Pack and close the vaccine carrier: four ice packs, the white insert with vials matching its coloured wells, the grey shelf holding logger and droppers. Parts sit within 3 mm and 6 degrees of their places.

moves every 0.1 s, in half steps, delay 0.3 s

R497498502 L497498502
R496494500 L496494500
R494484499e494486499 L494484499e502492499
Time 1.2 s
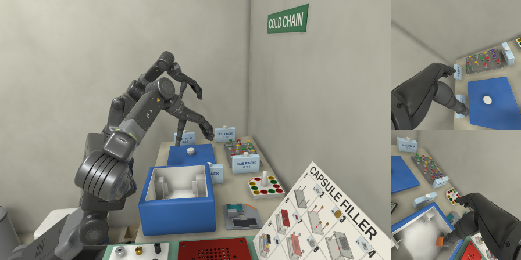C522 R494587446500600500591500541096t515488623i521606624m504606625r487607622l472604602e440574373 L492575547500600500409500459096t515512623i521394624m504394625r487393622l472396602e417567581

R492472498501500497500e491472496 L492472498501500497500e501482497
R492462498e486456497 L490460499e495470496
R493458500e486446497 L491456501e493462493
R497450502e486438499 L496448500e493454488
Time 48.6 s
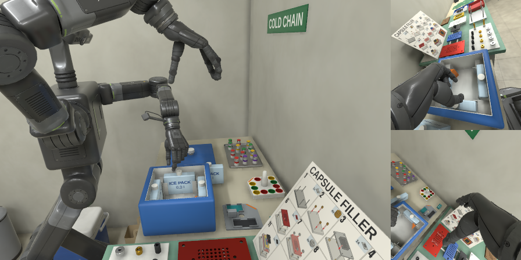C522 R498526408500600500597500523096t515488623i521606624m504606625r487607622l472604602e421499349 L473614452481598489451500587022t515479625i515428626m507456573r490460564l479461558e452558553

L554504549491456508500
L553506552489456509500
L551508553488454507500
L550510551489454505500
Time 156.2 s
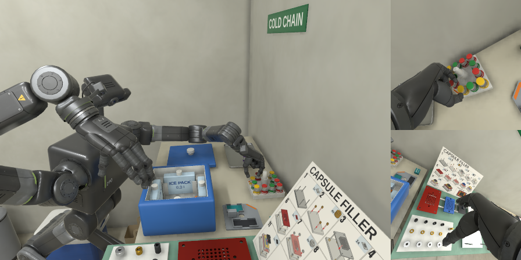C522 R459568362500600500596500472096t515488623i521606624m504606625r487607622l472604602e367550343 L555640469497600501402497481019t515476624i515430625m506455571r490460565l479461558e498617531

L489472601499524498500m500501501e461490597
L489480608500526500500m500501501e451490600
L490484607498526501500
L489488605498526501500
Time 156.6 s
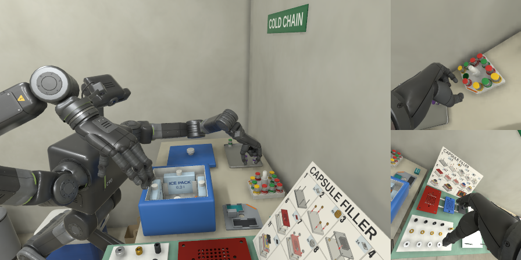C522 R459569361500600500596500472096t515488623i521606624m504606625r487607622l472604602e367550343 L554631481498600501400498491019t515476624i515430625m506456573r490460566l478461560e496613539

L489492605499526498500
L489492605499526498500
L489496608500526500500
L489496608500526500500
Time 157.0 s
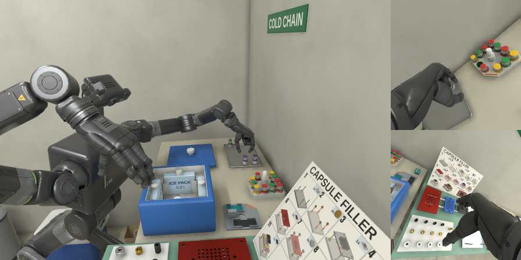C522 R459568362500600500596500472096t515488623i521606624m504606625r487607622l472604602e367550343 L552628503498600501401498511019t515476624i515430625m506456574r490460566l478461560e485612559

L488498606499526498500
L489500605499524498500
L489504605500524500500
L489506605500526500500
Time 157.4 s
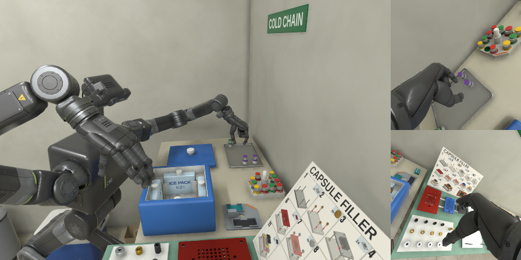C522 R459568362500600500596500472096t515488623i521606624m504606625r487607622l472604602e367550343 L550628526499600501404499529019t515476624i515430625m506456574r490460566l478461560e471610574

L489510605499526498500
L489512605499526498500
L490518598502526499500
L491524588502524499500
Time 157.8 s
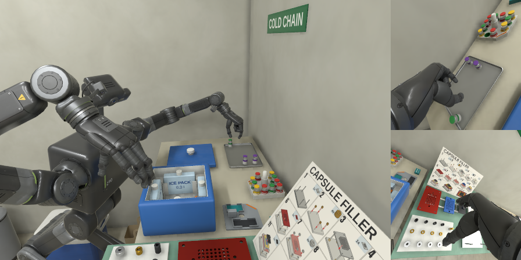C522 R458568362500600500596500472096t515488623i521606624m504606625r487607622l472604602e367550343 L548629548499600500411499546019t515476624i515430625m506456574r490460566l478461560e459606581

L492532568500516500500
L495534538500510500500
L498526515
L498510504
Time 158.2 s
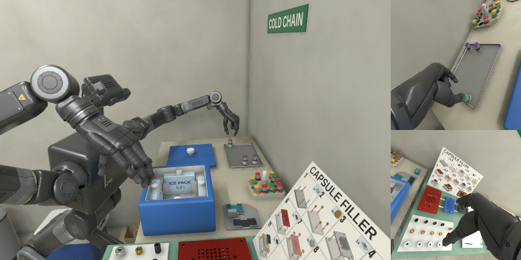C522 R458568362500600500596500472096t515488623i521606624m504606625r487607622l472604602e367550343 L546634568500600499420500561019t515476624i515430625m506456574r490460566l478461560e455604584

hold
hold
hold
hold
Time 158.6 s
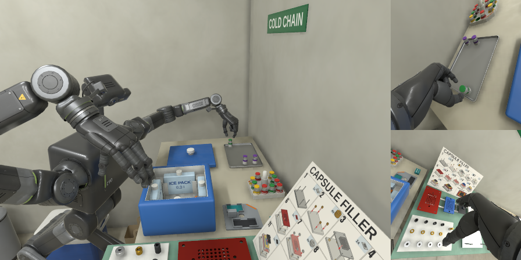C522 R459568362500600500596500472096t515488623i521606624m504606625r487607622l472604602e367550343 L546639572500600499422500563019t515476624i515430625m506456574r490460566l478461560e454605584

hold
L500496493
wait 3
L499510498
L500524500t500497500i500501500
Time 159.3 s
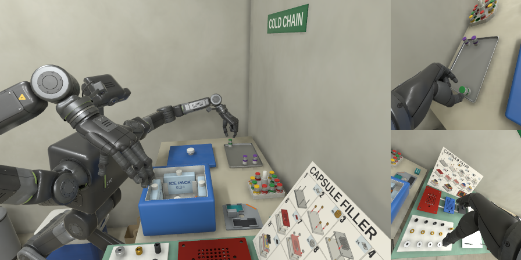C522 R458568362500600500596500472096t515488623i521606624m504606625r487607622l472604602e367550343 L546639571500600500422500563019t515476624i515430625m506456574r490460566l478461560e454605584

L497530499t500495500i500504500
L497528499502500499500
L499516498t500496500i500504500
Lt500496500i500504500
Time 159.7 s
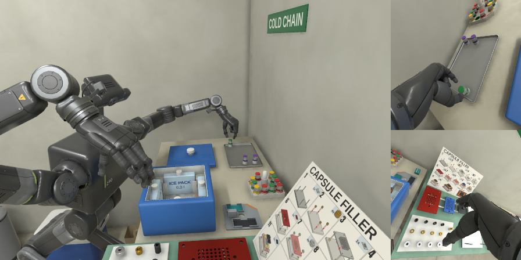C522 R458568362500600500596500472096t515488623i521606624m504606625r487607622l472604602e367550343 L546641571500600500422500563018t515476624i515430625m506456574r490460566l478461560e454605584

Lt500496500i500504500
Lt500496500i500504500
Lt500499500i500501500
Lt500494498i500505498m500500499r500500499l501500499
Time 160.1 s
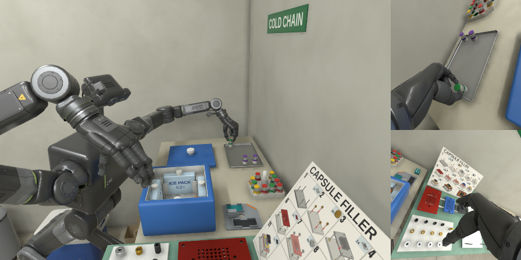C522 R458568362500600500596500472096t515488623i521606624m504606625r487607622l472604602e367550343 L546645571500600500422500563010t515470624i516435625m506456574r490460566l478461560e453605585

Lt500490497i501509497m500500497r500500497l501500497
L499486498t501489497i502510497
L500466496i502511497m500500497r500500497l501500497
L504450476500504500500m500500497r500500497l501499497
L511448446500508500500m500500497e529506487
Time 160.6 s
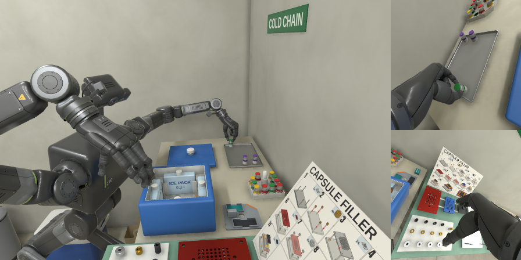C522 R458568362500600500596500472096t515488623i521606624m504606625r487607622l472604602e367550343 L546645571500600500422500563007t515468624i515437625m506456573r490460565l479461559e453605585

L519454416500514500500t501489497i501510497m500500497r500500497l500500498e541508479
L523462399500516500500m500500497r500499497l500500498
L527470392500516500500
L526474390500516500500m500500497r500499498l500499498
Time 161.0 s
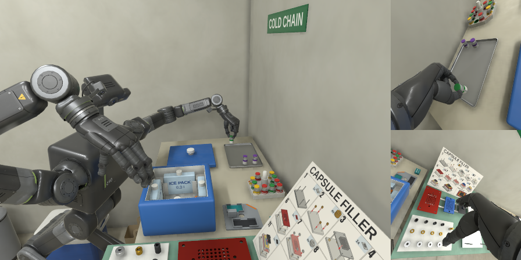C522 R458568362500600500596500472096t515488623i521606624m504606625r487607622l472604602e367550343 L547637566500600500424500565007t515468624i516437625m507456569r490460561l479460555e456605583

L525478388500518500500
L525482388500518500500
L526486390500518500500m500499498r500499499l500499499
L526488390500518500500
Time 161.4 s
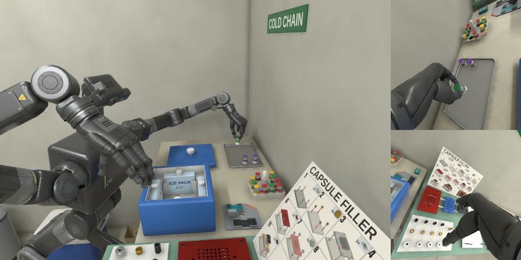C522 R459568362500600500596500472096t515488623i521606624m504606625r487607622l472604602e367550343 L553631544500600500432500574007t515468624i516437625m507456566r490459558l479460553e468608576

L525490388500518500500e556498438
L525492388499516498500t502489497r499499499e553492437
L525496388499516498500
L525500388500518500500
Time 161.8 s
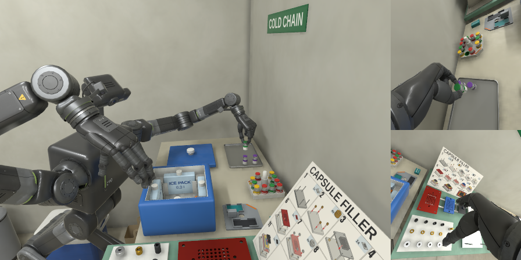C522 R459568362500600500596500472096t515488623i521606624m504606625r487607622l472604602e367550343 L559628521500600500443500582007t515468624i516437625m507455563r490458557l478459551e481611564

L525504391500518500500
L524510394499516498500
L521520408499514498500
L515532432499510498500
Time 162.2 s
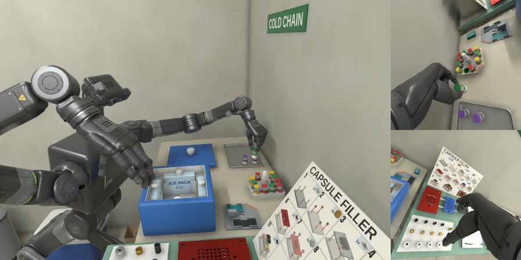C522 R459568362500600500596500472096t515488623i521606624m504606625r487607622l472604602e367550343 L565628497500600500454500589007t515468624i516437625m507455563r490458556l478458551e492609549

L508542463499506498500
L503548486
L500536500
L498516504
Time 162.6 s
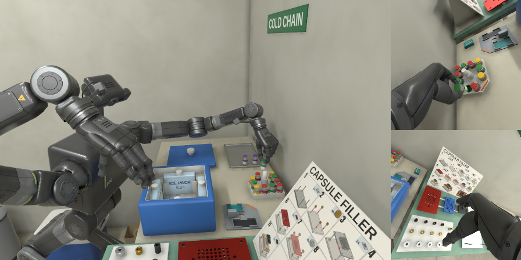C522 R459568361500600500596500472096t515488623i521606624m504606625r487607622l472604602e367550343 L569632478500600500463500593007t515468624i516437625m507455563r490458556l478458551e498610534

L497500502500500500500
hold
hold
hold
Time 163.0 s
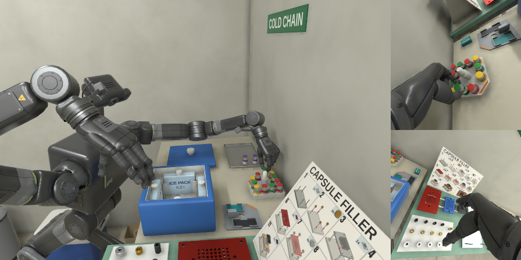C522 R459568362500600500596500472096t515488623i521606624m504606625r487607622l472604602e367550343 L570640476500600500464500593007t515468624i516437625m507455563r490458556l478458551e498614533

hold
L499498503
L498498504
L498498504
hold
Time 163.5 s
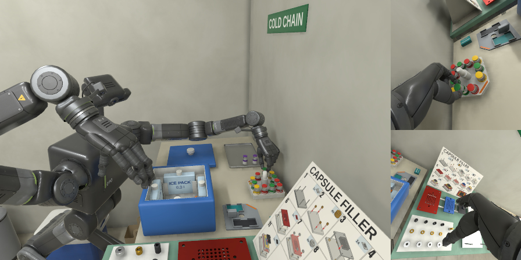C522 R459568362500600500596500472096t515488623i521606624m504606625r487607622l472604602e367550343 L570640476500600500464500593007t515468624i516437625m507455563r490458556l478458551e498614533

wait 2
L498500501
L497504499
L497512499
L500516500
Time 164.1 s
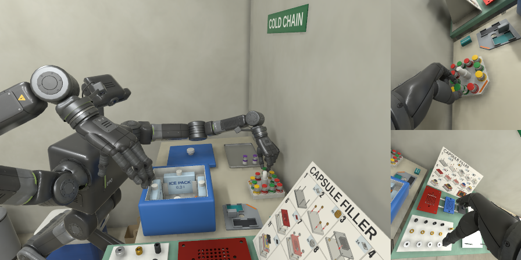C522 R459568362500600500596500472096t515488623i521606624m504606625r487607622l472604602e367550343 L570640477500600500464500593007t515468624i516437625m507455563r490458556l478458551e498614533

L501518502
L498518501t501492497i501507498
L498512501t500497499i500502499
L498504501t500501500i500499500
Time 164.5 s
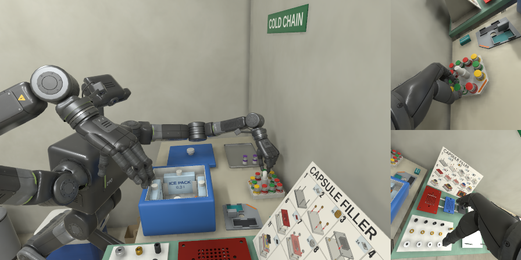C522 R459568362500600500596500472096t515488623i521606624m504606625r487607622l472604602e367550343 L570643477500600500464500593007t515468624i516437625m507455563r490458556l478458551e498615534

Lt500502500i500499500
Lt500502500i500499500
Lt500502500i500498500
Lt500503500i500497500
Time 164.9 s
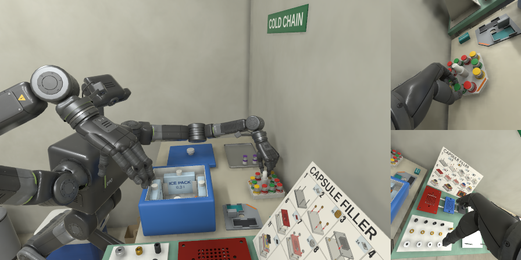C522 R459568362500600500596500472096t515488623i521606624m504606625r487607622l472604602e367550343 L570645477500600500464500593009t515469624i515436625m507455563r490458556l478458551e497616534

Lt500504500m500501502r500501502l500501501
Lm500501506r500501504l501502503
Lm500500507l501502505
L498484501m500500506r500501506l500501503
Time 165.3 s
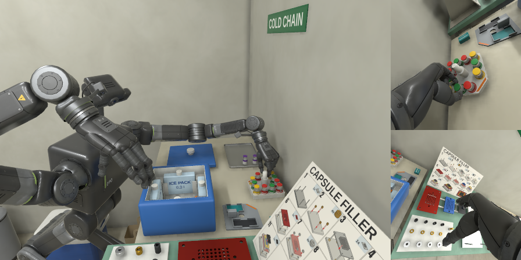C522 R459568362500600500596500472096t515488623i521606624m504606625r487607622l472604602e367550343 L570646477500600500464500593014t515472624i515433625m507455563r490458556l478458551e497617534

L498464501m499500505
L498438501m499501504r500501505l500500502
L497420499m500500502r500500502e511452491
L497408499m500500502r500500502
